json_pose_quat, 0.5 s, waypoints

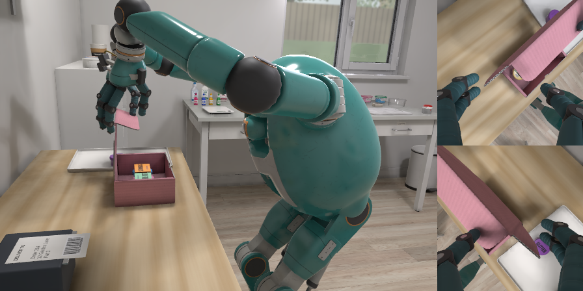R 545 -105 203, 12 33 -94, 71 -69 -15, 93, tips 0 -55 145, 12 55 147, -12 55 147. L 540 129 233, 7 -33 -94, -76 -63 16, 94, tips 0 56 146, 12 -55 147, -12 -55 147. Base. Camera 595 982 402, -31 -91 -27, -95 31 4
{"right": {"position": [0.545, -0.105, 0.203], "rotation": [0.131, -0.911, -0.372, -0.118], "gripper": 0.093, "thumb": [0.000, -0.055, 0.145], "index": [0.012, 0.055, 0.147], "middle": [-0.012, 0.055, 0.147]}, "left": {"position": [0.540, 0.129, 0.233], "rotation": [0.136, 0.898, -0.405, 0.101], "gripper": 0.094, "thumb": [0.000, 0.056, 0.146], "index": [0.012, -0.055, 0.147], "middle": [-0.012, -0.055, 0.147]}, "base": [0.000, 0.000, 0.000]}

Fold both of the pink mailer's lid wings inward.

{"right": {"position": [0.546, -0.106, 0.202], "rotation": [0.127, -0.913, -0.370, -0.116], "gripper": 0.089, "thumb": [0.000, -0.052, 0.146]}, "left": {"position": [0.553, 0.124, 0.199], "rotation": [0.133, 0.898, -0.406, 0.104], "thumb": [0.000, 0.055, 0.146], "index": [0.012, -0.056, 0.147], "middle": [-0.012, -0.054, 0.147]}, "base": [0.000, 0.000, 0.001]}
